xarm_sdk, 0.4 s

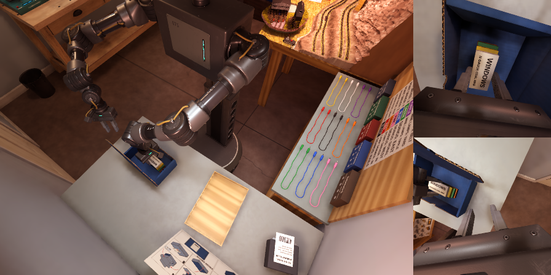R 546 -202 181, 17 26 -95, 60 -79 -11, 36. L 517 16 60, 0 0 -100, 100 0 0, 45. Base. Camera 663 536 1088, -36 -32 -88, -63 78 -3
right.set_servo_cartesian([545.8, -202.3, 181.4, -173.5, -16.6, 35.4])
right.set_gripper_position(281)
left.set_servo_cartesian([517.4, 16.3, 60.2, 180.0, -0.1, 89.7])
left.set_gripper_position(346)
base.move(0.0, 0.0, 0.0)

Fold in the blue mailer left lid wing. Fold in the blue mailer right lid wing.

right.set_servo_cartesian([545.8, -202.9, 181.2, -173.4, -16.6, 35.4])
left.set_servo_cartesian([517.3, 15.6, 61.0, 179.8, -0.1, 89.8])
left.set_gripper_position(431)
